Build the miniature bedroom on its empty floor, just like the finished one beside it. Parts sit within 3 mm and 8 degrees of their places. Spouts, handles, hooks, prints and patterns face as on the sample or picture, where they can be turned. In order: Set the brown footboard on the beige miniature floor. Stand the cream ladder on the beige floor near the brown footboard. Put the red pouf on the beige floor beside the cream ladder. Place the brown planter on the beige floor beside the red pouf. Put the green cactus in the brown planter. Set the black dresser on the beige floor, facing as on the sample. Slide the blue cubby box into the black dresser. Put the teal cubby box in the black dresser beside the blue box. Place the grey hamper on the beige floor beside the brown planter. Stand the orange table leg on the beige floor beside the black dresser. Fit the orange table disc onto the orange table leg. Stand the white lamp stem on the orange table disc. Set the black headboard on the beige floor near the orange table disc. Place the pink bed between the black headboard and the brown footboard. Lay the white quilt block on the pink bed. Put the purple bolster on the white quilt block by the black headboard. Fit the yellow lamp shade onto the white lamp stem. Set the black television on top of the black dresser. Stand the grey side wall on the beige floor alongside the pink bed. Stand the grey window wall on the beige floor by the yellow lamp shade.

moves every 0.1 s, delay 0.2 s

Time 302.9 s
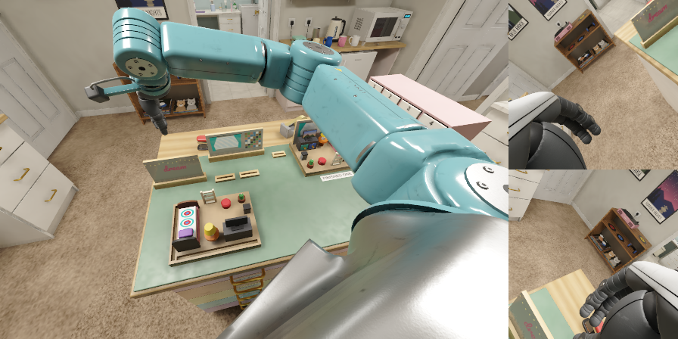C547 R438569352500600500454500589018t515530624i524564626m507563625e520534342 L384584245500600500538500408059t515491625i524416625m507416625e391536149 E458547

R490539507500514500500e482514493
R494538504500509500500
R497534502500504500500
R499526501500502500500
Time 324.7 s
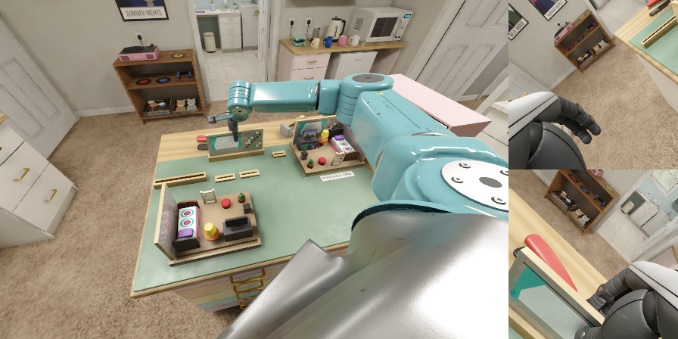C547 R480605390500600500478500597004t515537625i524556626m506556626e556546345 L384584245500600501538500408059t515491625i524416625m507416625e392536149 E458547

R500475500
R500467499e501485501
R499460498500498500500
R499453496500496500500
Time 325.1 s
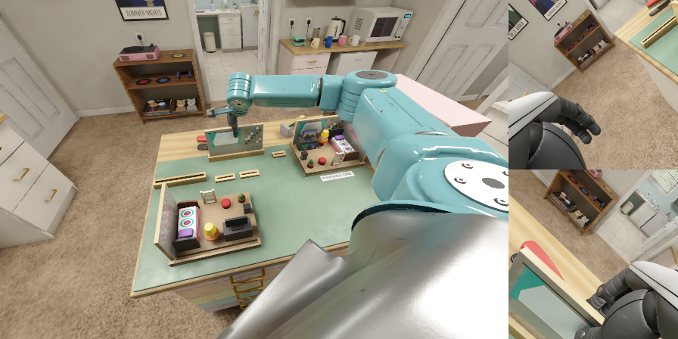C547 R480597390500600500478500598004t515537625i524555626m507556626e557542345 L384584245500600501538500408059t515491625i524416625m507416625e392536149 E458547

R500448494500494500500
R500447490500491500500
R500448485500487500500
R499453482500483500500e509484497
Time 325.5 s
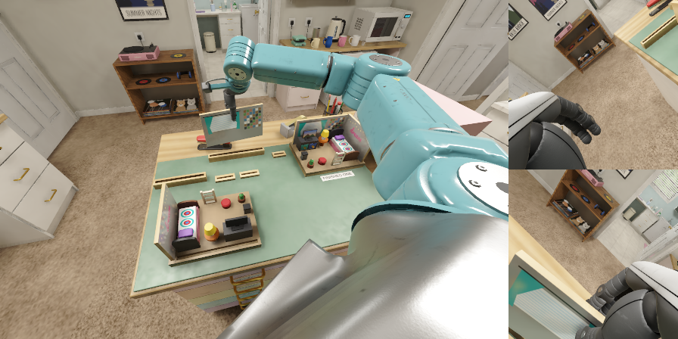C547 R480574388500600500469500595004t514537625i524555626m507556626e559535345 L384584245500600501538500408059t515491625i524416625m507416625e392536149 E458547

R499460481500482500500e508485497
R500467480500481499500t502514496e508490497
R500473480499481499500e505492498
R499478480499481500500e505494498
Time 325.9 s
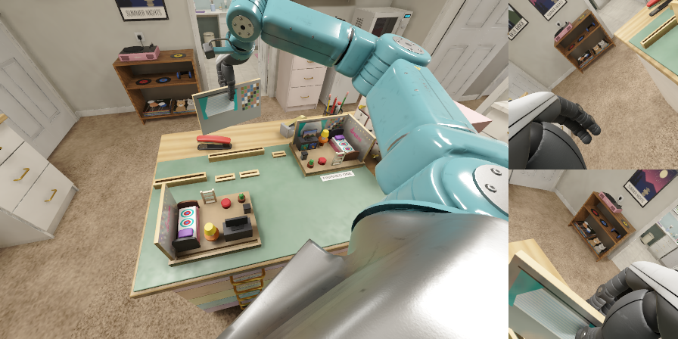C547 R480556380500600501445500584004t514537625i524555626m507556626e562530344 L384584245500600501538500408059t515491625i524416625m507416625e392536149 E458547

R499481480500481500500e506495498
R499484480500481500500
R499486480500481500500
R499488480499481500500
